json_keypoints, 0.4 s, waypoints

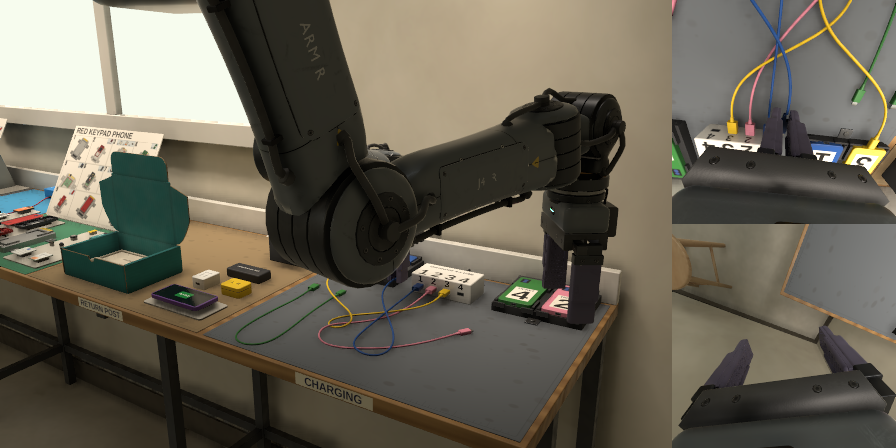R 385 74 214, 0 0 -100, 0 100 0, 94. L 206 549 58, 0 0 -100, -81 58 0, 11. Base. Camera 137 -654 526, -4 96 -29, 100 4 -3
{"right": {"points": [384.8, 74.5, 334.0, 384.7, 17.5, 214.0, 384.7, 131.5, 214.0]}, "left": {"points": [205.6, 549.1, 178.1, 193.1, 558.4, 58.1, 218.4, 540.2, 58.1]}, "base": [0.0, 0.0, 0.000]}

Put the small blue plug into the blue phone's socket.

{"right": {"points": [384.9, 74.9, 334.1, 384.8, 17.9, 214.1, 384.9, 131.9, 214.1]}, "left": {"points": [140.8, 601.9, 162.1, 132.9, 607.2, 42.1, 149.8, 596.4, 42.1]}, "base": [0.1, 0.2, 0.000]}
